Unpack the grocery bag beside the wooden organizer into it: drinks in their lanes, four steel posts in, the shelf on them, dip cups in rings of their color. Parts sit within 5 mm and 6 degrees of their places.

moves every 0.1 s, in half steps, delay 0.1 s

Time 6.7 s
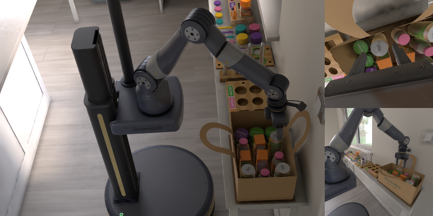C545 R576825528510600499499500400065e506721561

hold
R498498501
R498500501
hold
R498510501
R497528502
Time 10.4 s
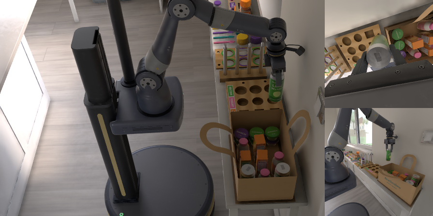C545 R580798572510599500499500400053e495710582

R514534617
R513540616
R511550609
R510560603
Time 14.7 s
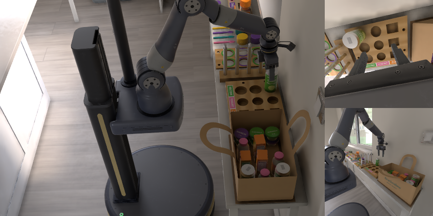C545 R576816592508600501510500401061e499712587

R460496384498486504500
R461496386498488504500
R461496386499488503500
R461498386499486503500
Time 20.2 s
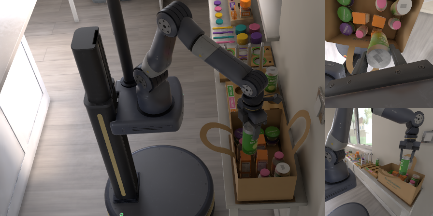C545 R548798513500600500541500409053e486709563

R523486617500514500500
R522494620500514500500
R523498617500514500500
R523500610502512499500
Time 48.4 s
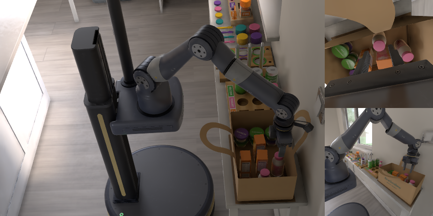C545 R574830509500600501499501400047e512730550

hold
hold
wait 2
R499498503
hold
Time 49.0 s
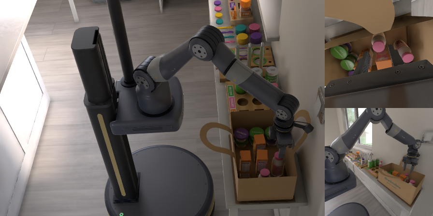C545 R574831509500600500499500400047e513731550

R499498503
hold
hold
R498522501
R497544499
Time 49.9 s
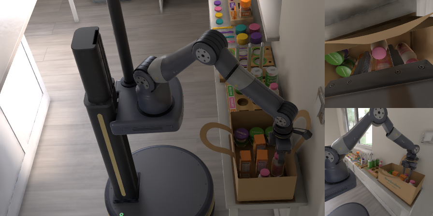C545 R574840509500600500499500400047e515734548

hold
R500498500500502500484
hold
hold
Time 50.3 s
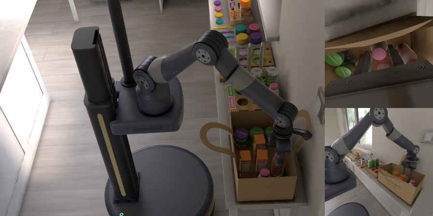C545 R575840509500600500499500400041e515735548

hold
R498498501499498498495
hold
R498498501500500500500
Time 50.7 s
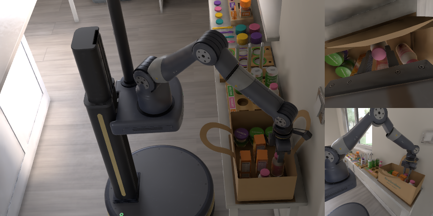C545 R575840509500600500499500400033e515734548

hold
hold
R498476501
R498448501
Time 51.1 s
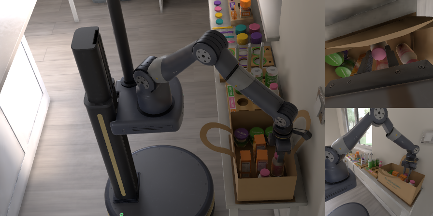C545 R575839509500600500499500400033e515734548

R498418501
R498394504
R497384518
R496388540
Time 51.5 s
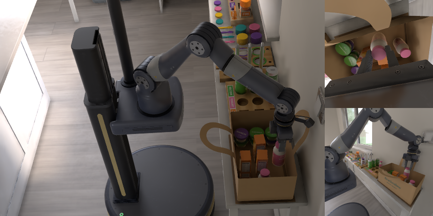C545 R574818511500600500499500400033e509726553

R496408568
R493430590
R493452606
R493466613
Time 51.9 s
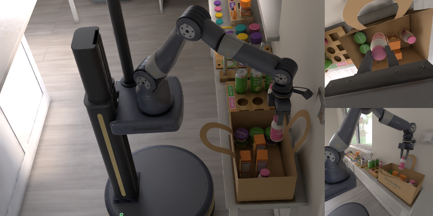C545 R573803526500600500499500400033e503718562

R490478617
R491486619
R493494618500500500500
R493500618
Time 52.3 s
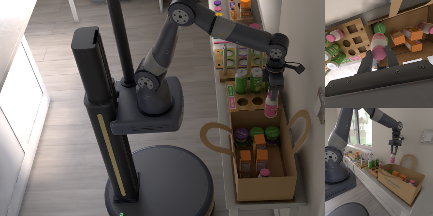C545 R572798552500600500499500400033e496711574

R491506619
R491512619
R493522613
R493536611
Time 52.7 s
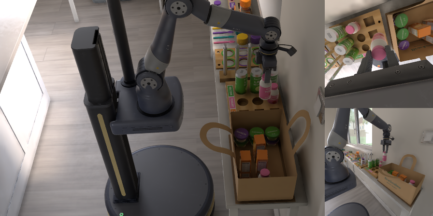C545 R570802582500600500499500400033e493709585

R493554602
R494570587
R495586559
R499596533
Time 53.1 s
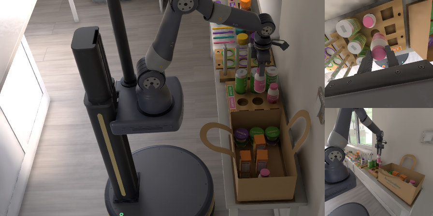C545 R569817601500600500499500400033e499712592

R498578513
R497552502
R499522498
hold
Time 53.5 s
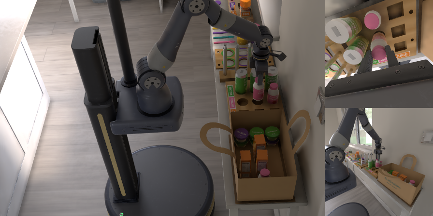C545 R569830603500600500499500400033e505716593

hold
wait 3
R498498497
hold
R498498497
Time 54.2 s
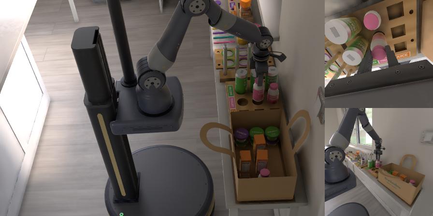C545 R569830602500600500499500400033e505716593

hold
hold
R497502499
R497506499
R498512501
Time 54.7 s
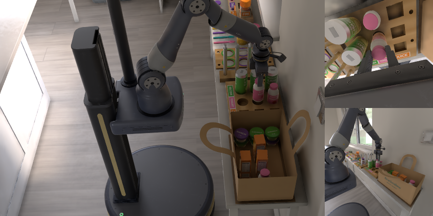C545 R569831602500600500499500400033e506716593

R498518501
R497522499
R499522498
R499524498
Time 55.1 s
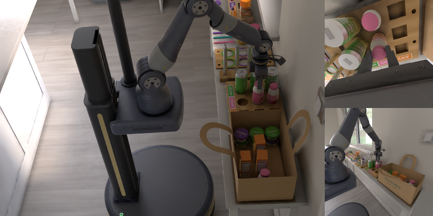C545 R569835602500600500499500400033e508717594

R499522498
R497514499
hold
R497498499500500500506
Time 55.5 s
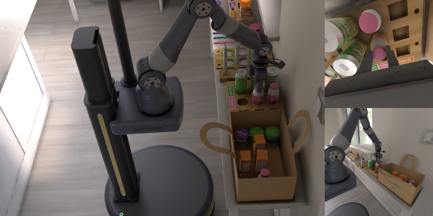C545 R569839602500600500499500400033e510719594

hold
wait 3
R499500498500500500510
R499500498500500500507
hold
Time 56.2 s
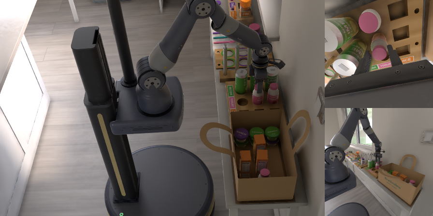C545 R569839602500600500499500400043e510719594

hold
hold
hold
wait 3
R499476498
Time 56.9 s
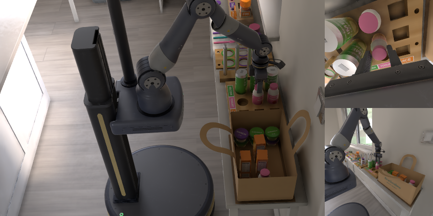C545 R569839602500600500499500400040e511719594

R499452494
R495434473
R493430446
R491442417
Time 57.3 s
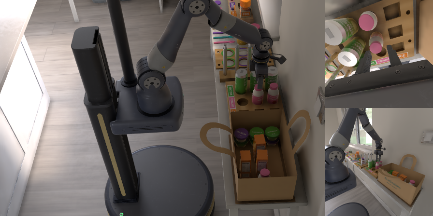C545 R568828598500600500499500400040e505715592

R488462398
R487478384
R488490382500500500503
R489496383
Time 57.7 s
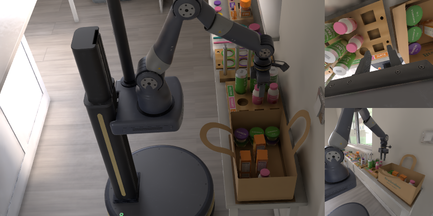C545 R566821575500600500499500400041e499712583

R487498380
R487500380
R488502382
R487504384
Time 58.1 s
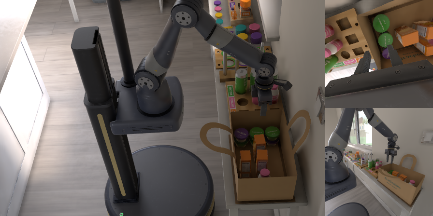C545 R564821549500600501499501400043e498713573

R487504384
R489504383
R489506383500500500503
R487510384
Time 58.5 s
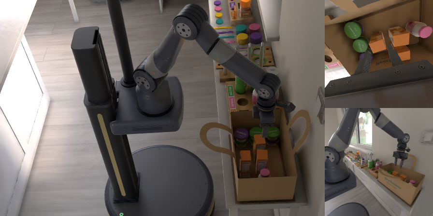C545 R561822519500600501499501400045e501718558

R488514386
R489520388
R490526404
R492530431
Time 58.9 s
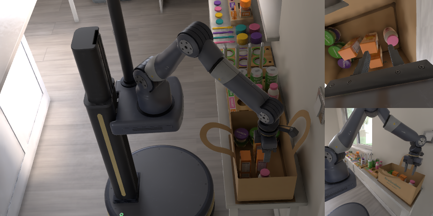C545 R559826498500600501499501400046e503724548

R495528461
R499516487
R499504498
hold
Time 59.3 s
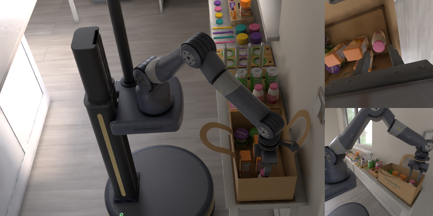C545 R559831490500600501499501400046e505730541

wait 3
R499500503
hold
R499498503
hold
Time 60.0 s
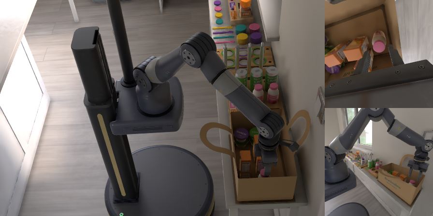C545 R559831491500600500499500400046e505730541

hold
R498522501
R497544499
R497546499
R498534501
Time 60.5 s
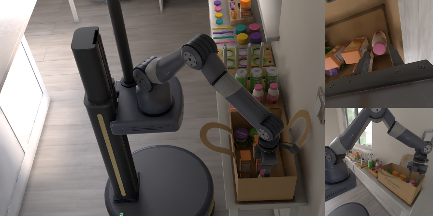C545 R559837490500600501499501400046e507733539

R498518501
hold
R498498501
R498498501500500500484
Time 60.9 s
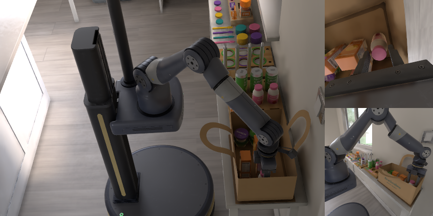C545 R559840490500600500499500400046e507734538

hold
hold
hold
hold
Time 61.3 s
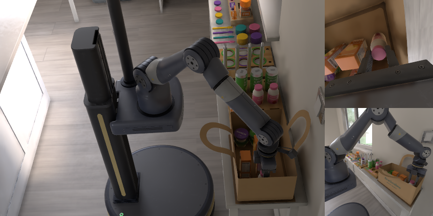C545 R559840490500600501499501400033e507734538

R498498501500500500496
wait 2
R500474500
R500444500
R498410501
R498388504
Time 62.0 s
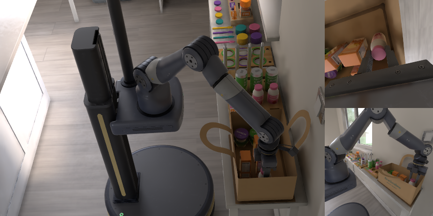C545 R559832490500600501499501400033e505730541

R498382513
R498390529
R495410563
R493432595
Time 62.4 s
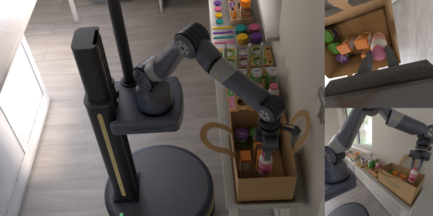C545 R559811493500600500499500400033e500723547

R493452613
R492468621500500500500
R493482622
R493490625
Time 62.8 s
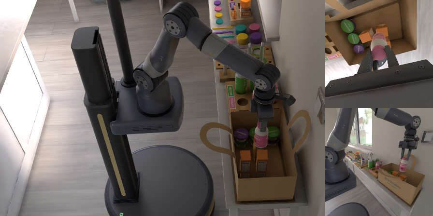C545 R557799520500600500499500400033e490710566

R491494626
R491498626
R493504625500500500500
R494506624
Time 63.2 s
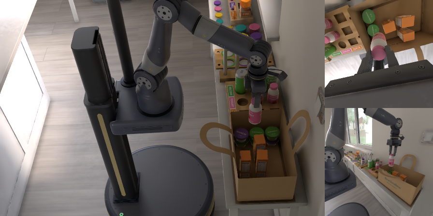C545 R555798545500600500499500400033e484706575

R493508625
R493512625
R493518625
R494528620
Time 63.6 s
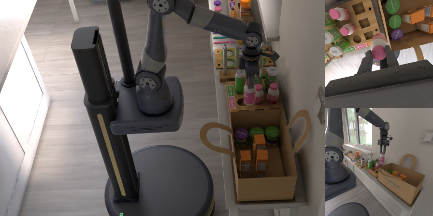C545 R554800572500600499499499400033e479704584

R496550611
R497572597
R497592569
R496602544
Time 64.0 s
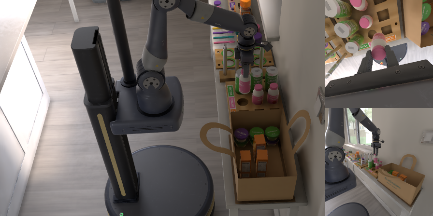C545 R552813599500600500499500400033e486706591

R499584522
R500558507
R499528498
hold
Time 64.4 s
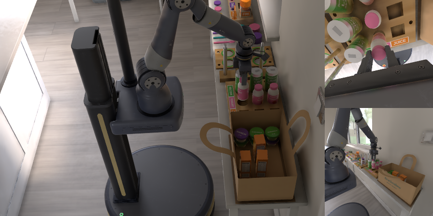C545 R552830603500600500499500400033e494710593

hold
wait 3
R501500497
hold
hold
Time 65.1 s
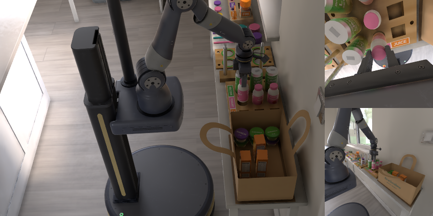C545 R552830603500600500499500400033e495710593

hold
R497502499
R497506499
R497512499
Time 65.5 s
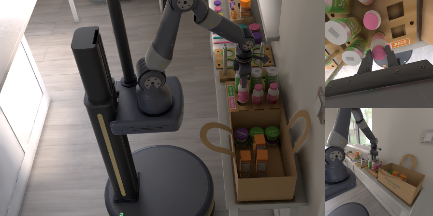C545 R552831603500600500499500400033e495710593

R497518499
R499522498
R499524498
R497524499
